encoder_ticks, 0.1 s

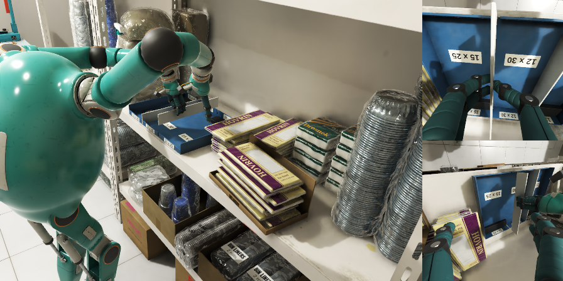R joints 51 135 -44 131 137 -41 -56, 360 -352 1068, 40 31 -87, 31 84 44, 126, tips 0 -76 145, 12 74 147, -12 74 146. L joints 99 7 -64 72 69 -87 -27, 468 -185 950, 22 -15 -97, 35 94 -6, 0, tips 0 7 145, 12 -8 146, -12 -8 146. Torso joints 464. Base. Camera -595 -968 1564, 75 43 -50, 52 -85 5
2632,3587,1552,3538,3601,1579,1413,126,0,-76,145,12,74,147,-12,74,146,3176,2132,1319,2870,2831,1054,1739,0,0,7,145,12,-8,146,-12,-8,146,464,0,0,2048

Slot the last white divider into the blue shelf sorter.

2642,3593,1549,3537,3604,1568,1410,126,0,-75,146,12,74,147,-12,74,147,3182,2132,1319,2870,2830,1049,1740,0,0,-20,128,12,14,134,-12,15,133,463,0,0,2048
